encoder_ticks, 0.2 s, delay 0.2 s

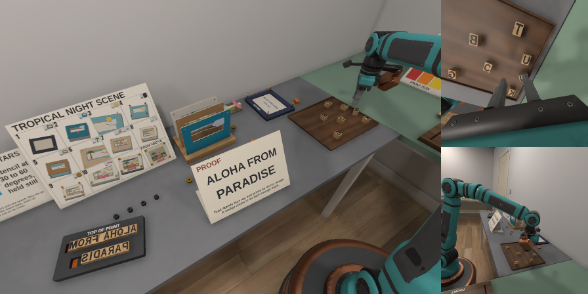R joints 44 8 98 0 74 109, 541 -461 88, 0 1 -100, 44 -90 -1, 33. Base. Camera 253 432 632, 57 -37 -73, -59 -80 -6
2549,2136,3167,2053,2890,3294,33,0,0,2048

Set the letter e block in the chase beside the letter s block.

2574,2158,3187,2047,2845,3282,33,0,0,2048
